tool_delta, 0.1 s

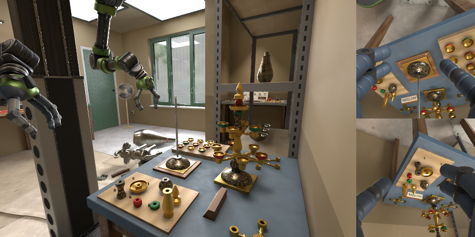R -383 100 465, 43 90 -1, 1 0 100, 60, tips 0 -39 145, 12 38 147, -12 38 147. L -155 101 853, 10 98 -18, 87 0 49, 60, tips 0 39 145, 12 -38 146, -12 -38 146. Base. Camera 333, -1 19 98, 100 3 0

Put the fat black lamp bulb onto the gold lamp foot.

R505498496500499500501t500500500i500500500m500500500 L501493496499500500501t500500500i500500500m500500500 B533543500
